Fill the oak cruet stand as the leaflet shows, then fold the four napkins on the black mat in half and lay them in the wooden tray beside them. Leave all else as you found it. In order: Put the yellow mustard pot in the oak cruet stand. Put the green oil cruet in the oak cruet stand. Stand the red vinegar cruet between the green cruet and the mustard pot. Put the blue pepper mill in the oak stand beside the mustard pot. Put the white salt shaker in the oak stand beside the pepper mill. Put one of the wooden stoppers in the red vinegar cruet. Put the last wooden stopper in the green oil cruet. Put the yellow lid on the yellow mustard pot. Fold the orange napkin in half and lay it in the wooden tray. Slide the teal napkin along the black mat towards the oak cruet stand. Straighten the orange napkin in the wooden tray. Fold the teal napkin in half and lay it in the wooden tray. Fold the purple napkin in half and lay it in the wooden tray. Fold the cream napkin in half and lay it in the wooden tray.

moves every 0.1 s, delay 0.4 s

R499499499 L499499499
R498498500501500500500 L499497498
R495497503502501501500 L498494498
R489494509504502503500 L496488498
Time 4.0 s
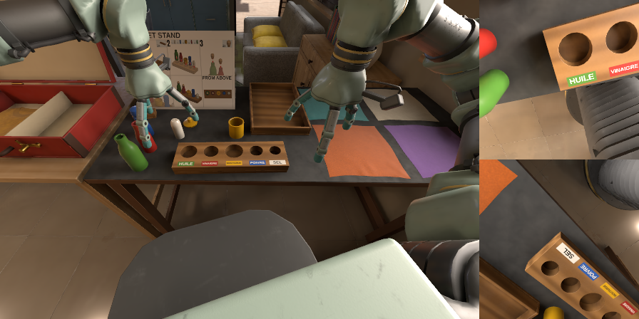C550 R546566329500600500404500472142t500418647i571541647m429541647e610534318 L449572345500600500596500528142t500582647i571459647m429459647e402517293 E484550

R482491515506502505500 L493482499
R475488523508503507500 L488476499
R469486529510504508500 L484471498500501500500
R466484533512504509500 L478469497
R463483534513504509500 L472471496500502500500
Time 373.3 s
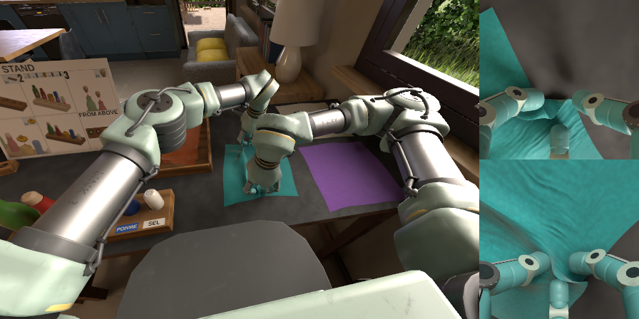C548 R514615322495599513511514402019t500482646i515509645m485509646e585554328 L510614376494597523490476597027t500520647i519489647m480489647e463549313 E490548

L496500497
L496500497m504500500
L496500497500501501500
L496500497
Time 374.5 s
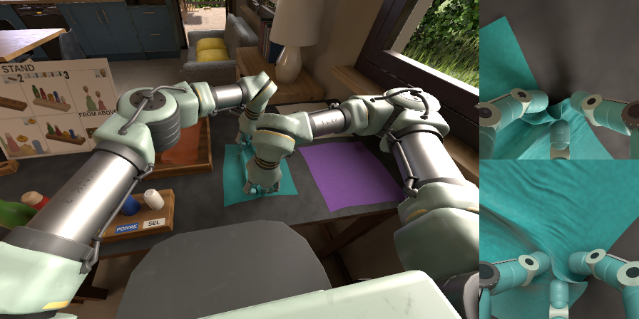C548 R514615322495599513511514402019t500482646i515509645m485509646e585554328 L508615374492597523491476597022t500520646i517490647m484492646e460548314 E490548

hold
hold
Lm498495502
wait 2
Lm498495502
hold
R500500498t500503499i498499500m503498499 Lm497494502
Rt500506498i495497498m507496497
R499501497
Rt500505498i495497498m506497497
R497500497500500499500
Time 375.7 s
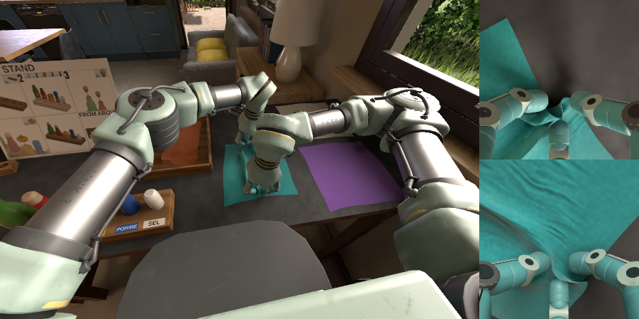C548 R514615322495599513511514402018t500483646i515508645m485508646e585554328 L508615374492597523490476597023t500520646i518490647m484491646e460548314 E490548

R498500497t500503499i497499499m503499499
R498500497 Lm496494503
R498500497501500499500
Rm503499499
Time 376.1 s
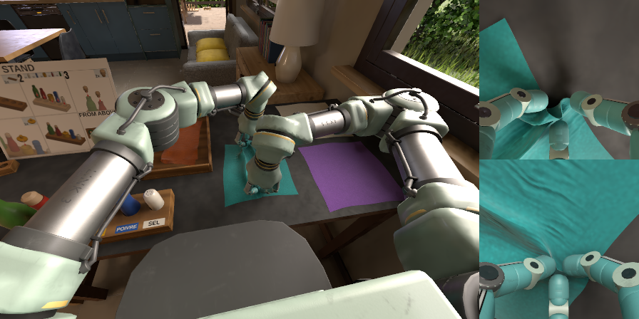C548 R514616322495599513511514402007t500489644i511505644m491505643e585555328 L508615374492597523490476597023t500520646i518490647m484490646e460548314 E490548

Ri496499499
hold
Lm495493502
hold
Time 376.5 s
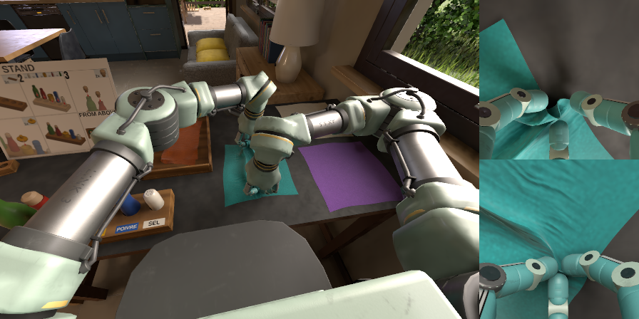C548 R514616321497599514511514402005t500490644i511505643m491504643e583555328 L508615374492597523490476597023t500520646i518490647m484490646e460548314 E490548

hold
R499498499t500503499i494499498m505499498
R499496498t500504499
R499493498
R499491499i493498497m506498498
R499489499t500503499
R499489499m505498498 Lm495494503
R499490499t500503499i495498498
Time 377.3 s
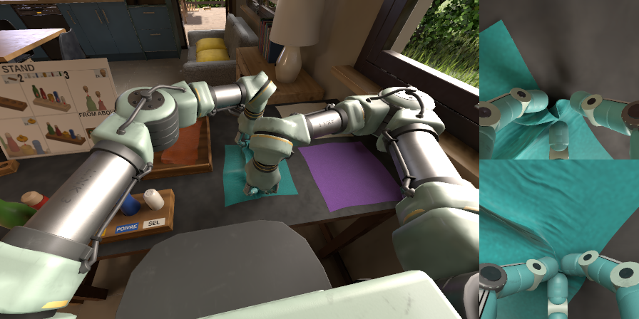C548 R514615321497599514511514402003t500491644i510505644m492503643e583554329 L508615374492597523490476597024t500520646i518490647m483490646e460548314 E490548

R499492499m506498497
Ri496498498
Rt500498502i503502503m497502503
Rt500500502i502501503m499501503
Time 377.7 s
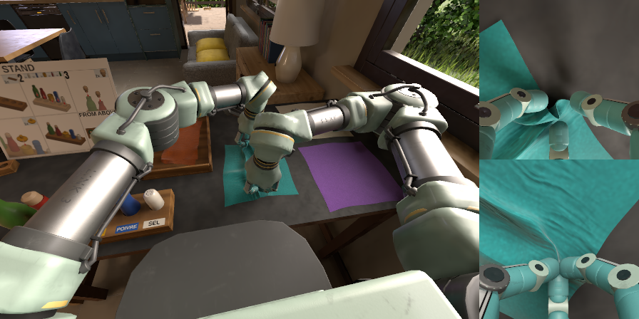C548 R514613321497599514511514402000t500493644i507504643m494503643e583552328 L508615374492597523490476597024t500520646i518490647m483490646e460548314 E490548

Rt500501502i501501503m500500503 Lm494493503
Rt500503501i498499501m502499501
Rt500504500i497498500m504498500
Rt500490500i507504500m492505500
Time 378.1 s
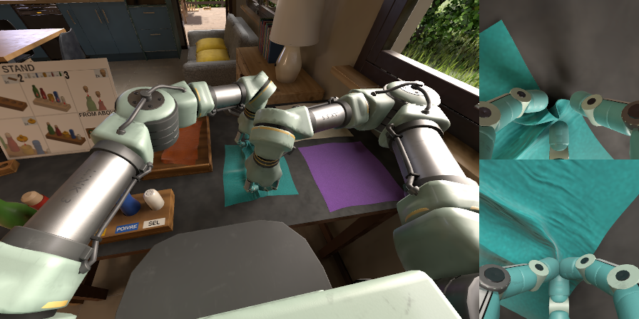C548 R514611321497599514511514402003t500491646i509505645m492505646e583551329 L508615374492597523490476597024t500520646i518490647m483490646e460548314 E490548

R500498499t500483499i515509500m484509499
R500498500t500478499i518511500m481511499
R501498500501500500500t500484500
R501498501502500501500i508504500
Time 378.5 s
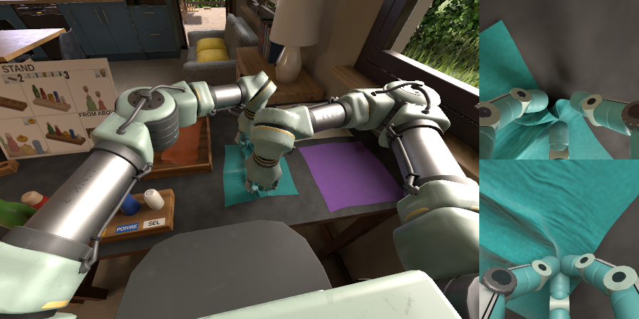C548 R514611321497599514511514402002t500492647i509505647m493505647e583551329 L508615374492597523490476597024t500520646i518490647m483490646e460548314 E490548

hold
R501498501502500501500
R501498501502500501500
R502498501
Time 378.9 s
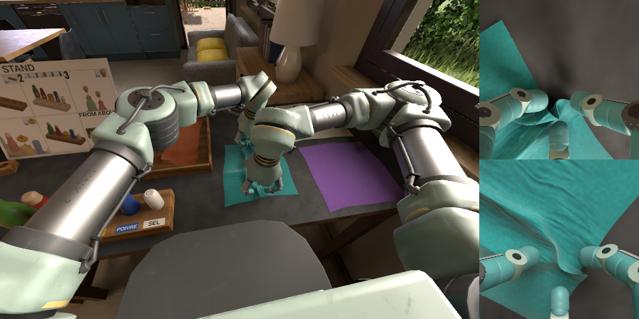C548 R514611321496599515511515402043t500470647i526515646m475515646e584551328 L508615374492597523490476597024t500520646i518490647m483490646e460548314 E490548

R502498501502500501500
R501498501502500500500
R501498501502500500500
R501499500502500500500
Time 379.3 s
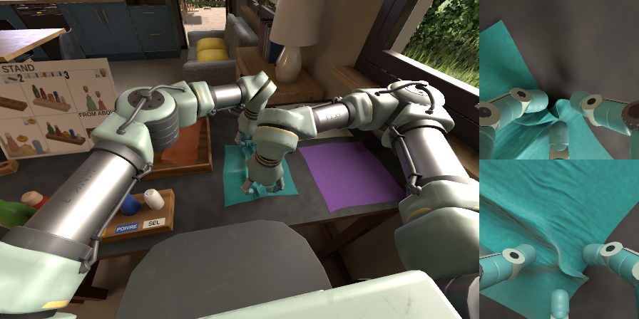C548 R514611322495598517511517402046t500469647i527515646m474516646e585551328 L508615374492597523490476597024t500520646i518490647m483490646e460548314 E490548

R501499500502500501500
R501498500502500501500
R501498501502500501500
R501499501502500501500 Lm493494504
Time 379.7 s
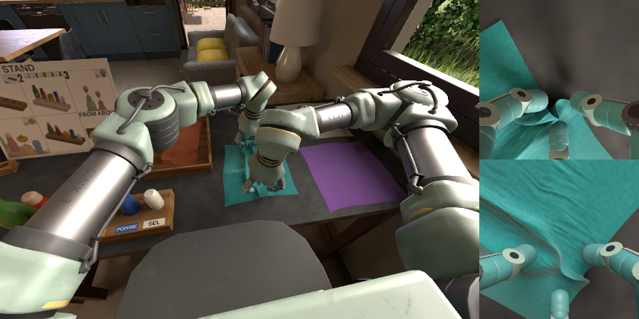C548 R515610322495598519511519402046t500469647i527515646m474516646e586551328 L507615374492597523490476597024t500520646i518490647m483490646e460548314 E490548

R501502500
R500505500
R500507500
R499508500 Lm493493503
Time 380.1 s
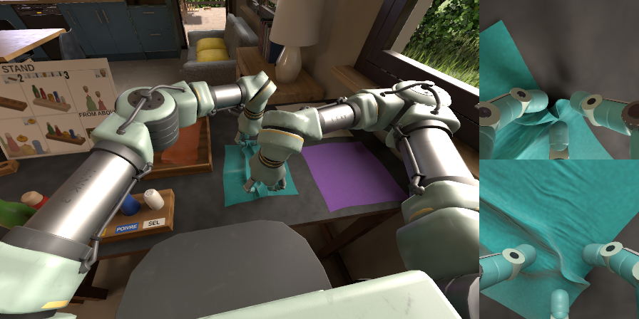C548 R516610323494598521511521403046t500469647i527515646m474516646e587551327 L507615374492597523490476597024t500520646i518490647m483490647e460548314 E490548

R499507499
R499506499
R499504499
R500503499
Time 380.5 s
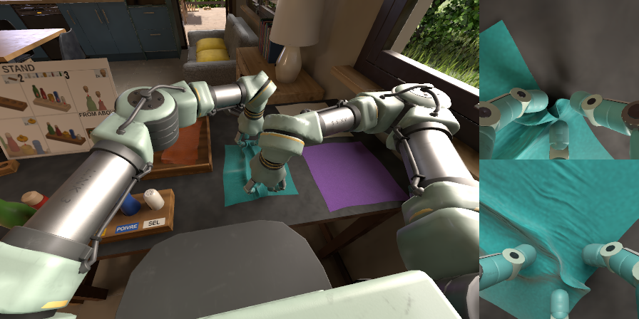C548 R516613323493597521511522403046t500469647i527515646m474516646e587552327 L508614374492597523490476597024t500520646i518490647m483490647e460548314 E490548

Lm493493503
Lm493493502
Ri500501501
hold
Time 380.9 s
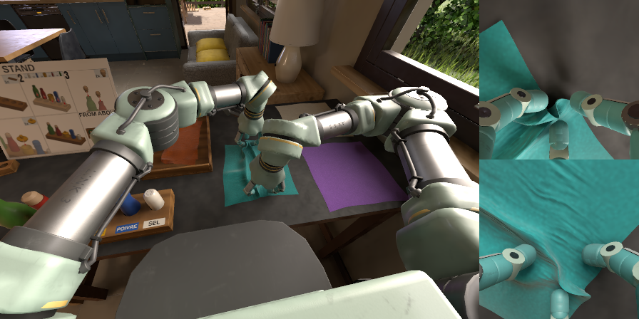C548 R516614323493597521511522403046t500469647i527515646m474516646e587554327 L508614374492597523490476597024t500520646i518490647m483490647e460548314 E490548

hold
R498500499t500504500i498499501m503498500
Rt500511500i491495501m509494500
R497501498t500504499i497499499m504497499
R496501498501500501500t500506498i491496498m507496498
Rt500505498i491496497m507496497 L500501498500500500500
R497500498
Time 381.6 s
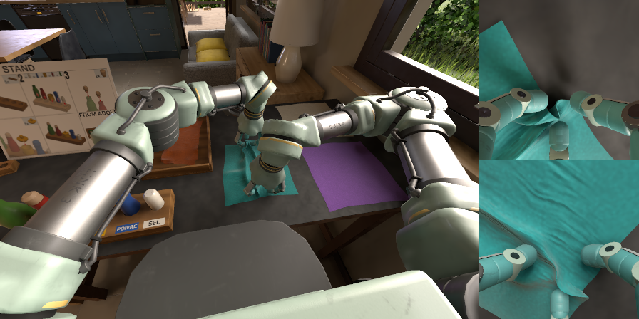C548 R516614323494598521511522403040t500473647i526514646m476514646e587554327 L507615374492597523490476597024t500520646i518490647m483490646e460548314 E490548

R497500498500500501500
R497500497t500502500 Lm493494503
Rt500502500i498499500m502499500
R497499497t500499502i503501503m497502503
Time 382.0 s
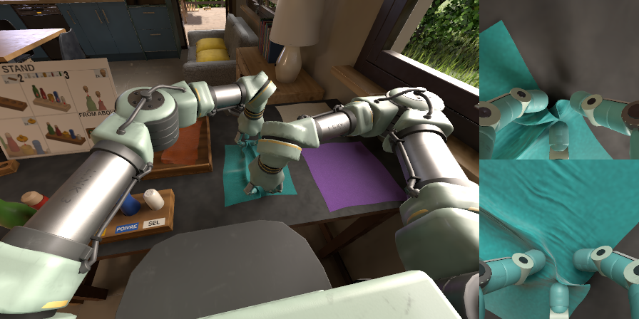C548 R515615323493597522510522403022t500480645i516509644m484509644e586554327 L507615374492597523490476597024t500520646i518490647m482490646e460548314 E490548

Rt500499501i501500501m498501502
R497500498500500501500t500502499i497498499m503498499
Rt500504498i495498498m505497498 Lm494494503
R498500498t500498501i502503502m498501501
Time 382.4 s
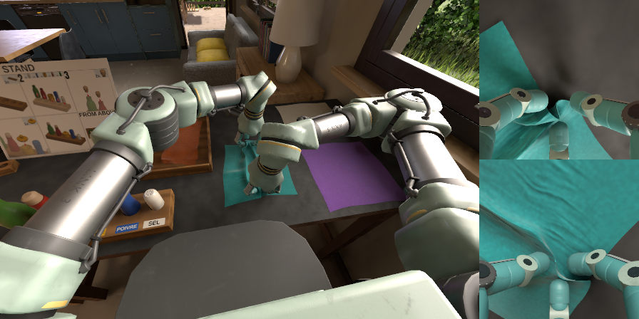C548 R514615322493597521510522403018t500482645i515508644m486508644e586555328 L507615374492597523490476597024t500520646i518490647m482490646e460548314 E490548

R498499498i505504503
hold
R499500498i505505503
Ri505505503m498501501
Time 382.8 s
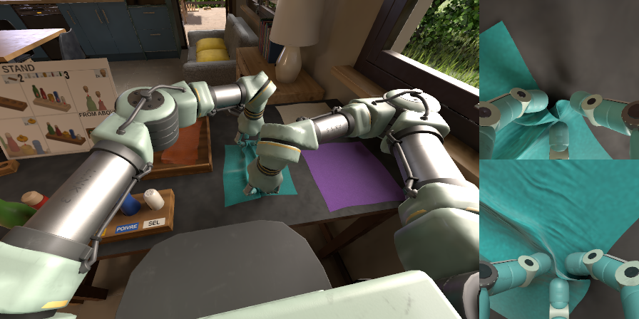C548 R514616322492597521510522403014t500484645i513507644m487507644e586555328 L507615374492597523490476597024t500520646i518490647m482490646e460548314 E490548

Ri506506503
Lm494495504
Rt500505500i499501502m503498501
R499501498i498501502
R498501497500500499500t500505500i498500501 Lm494495503
Rt500505500i496500501m505498500
R497502498500500498500t500505500i495500500m506498499
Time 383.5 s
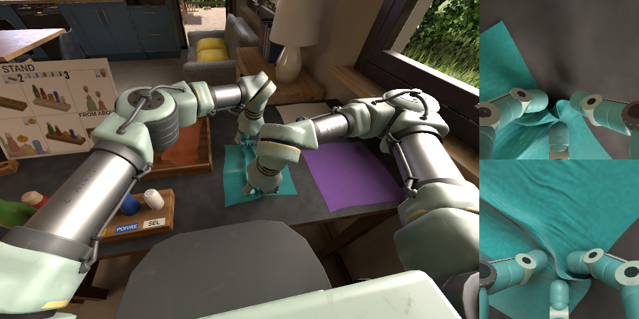C548 R513615322491597522510522403021t500480647i515507645m484510646e585555328 L507614374492597523490476597024t500520646i518490647m482490647e460548314 E490548

R497502498t500505500m506498500
R496503498t500501500i497502500m503500499 Lm494494502
R496502497500500499500t500504498i493499497m506497497
R496503497t500507496i489498495m509496495
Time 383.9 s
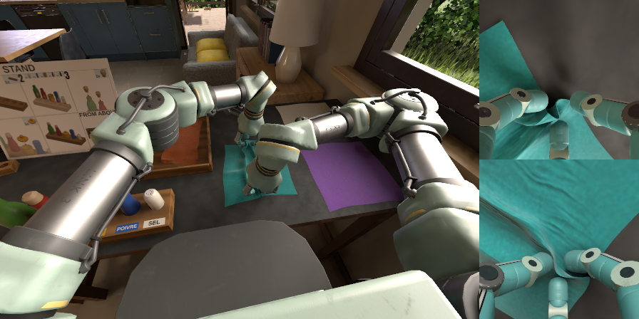C548 R513615322492597522510522403013t500486647i514505646m486507647e584555329 L507614374492597523490476597024t500520646i518490647m483490647e460548314 E490548

R496502498i489498496
R497501498t500505498m506497497
hold
hold
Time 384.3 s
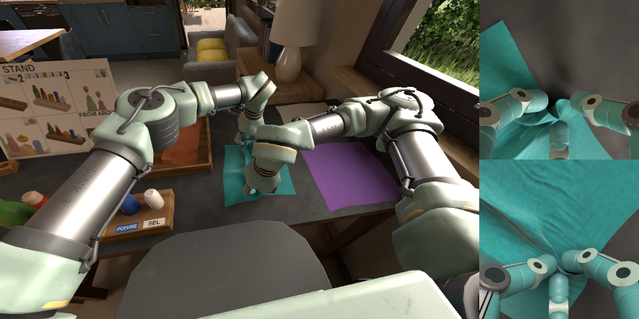C548 R512615321494597522510522403004t500490646i511503645m491505645e582555329 L507615375492597523490476597024t500520646i518490647m483490647e460548314 E490548

hold
R498501499500500499500t500508495i487497494m508496495
Rt500509495i486496493m510495494
hold
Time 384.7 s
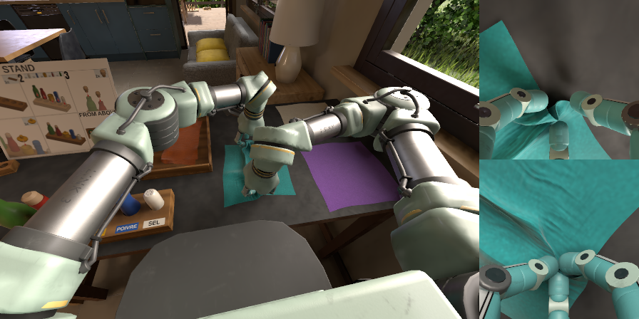C548 R512616321494597522510522403002t500491646i511502645m493503644e581555329 L507615374492597523490476597024t500520646i518490647m483490647e460548314 E490548

R499500499500500500500
hold
hold
hold
hold
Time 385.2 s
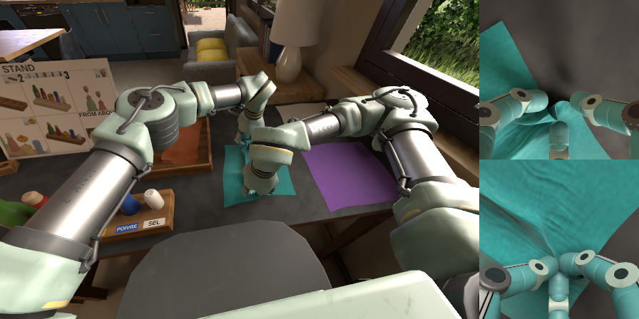C548 R512616321494597522511522403001t500491646i510502645m494503644e581554330 L507614374492597523490476597024t500520646i518490647m482490647e460548314 E490548

R500498499
R500496499 Lm495495503
R500492499
R500490499
R499488499
R499488498
R499487498
R499487499
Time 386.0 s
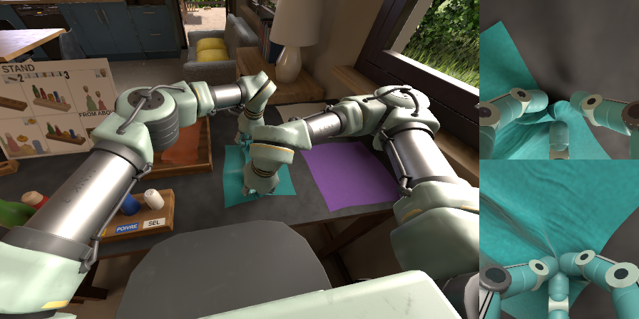C548 R512614321494597522511522403001t500491645i510502645m494503644e581553329 L507614374492597523490476597024t500520646i518490647m483490647e460548314 E490548

R499489499
R500491499
Lm494495502
hold
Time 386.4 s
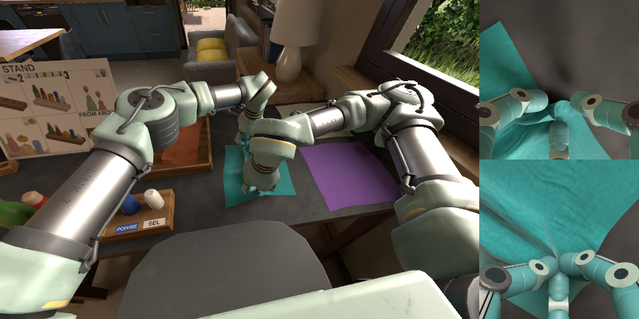C548 R512610320494597522511522403001t500491645i510502645m494503644e581551329 L507614374492597523490476597024t500520646i518490647m483490647e460548314 E490548

R499498499
hold
hold
Lm495495503
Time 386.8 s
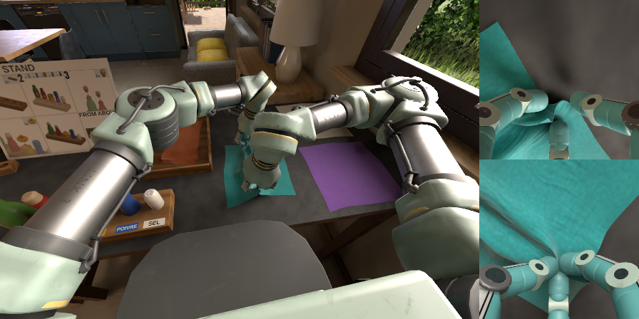C548 R512608320494597522511522403001t500491645i510502645m494503644e581550329 L507615374492597523490476597024t500520646i518490647m482490646e460548314 E490548

hold
R500497499
R500496499
R500493499
R499490500
R499486500
R499484501
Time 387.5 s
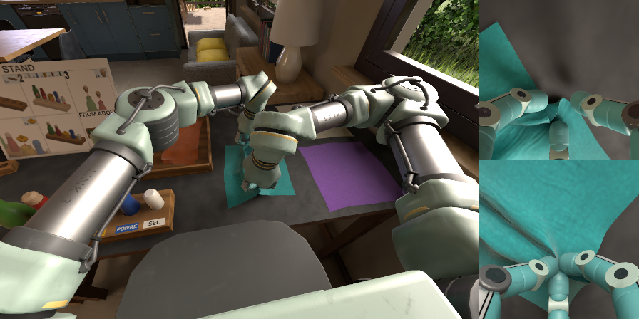C548 R512608320494597522511522403001t500491645i510502645m494503644e581549329 L507615374492597523490476597024t500520646i518490647m483490646e460548314 E490548

R500483500
R500483500
R500482500
R500482500499500499500
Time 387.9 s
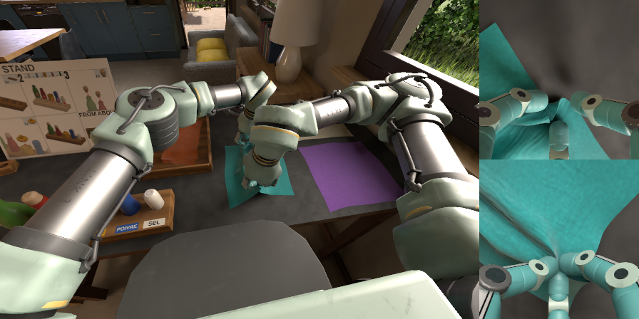C548 R512604321494597522511522403001t500491645i510502645m494503644e581547329 L507615374492597523490476597024t500520646i518490647m483490646e460548314 E490548

R500482500
R500482500
R500482500
R500481500
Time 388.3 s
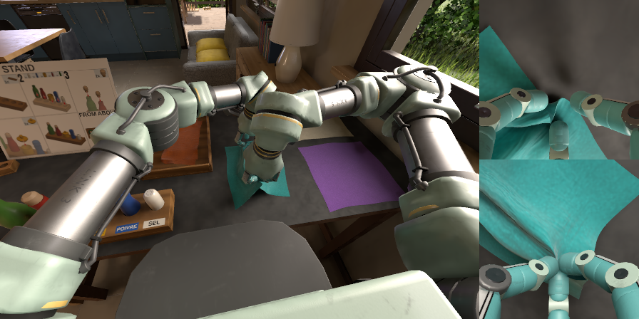C548 R512599321494597522511522403001t500491645i510502645m494503644e582543329 L507615374492597523490476597024t500520646i518490647m483490646e460548314 E490548

R500481500
R500482500
R500483500499500500500
R500485499
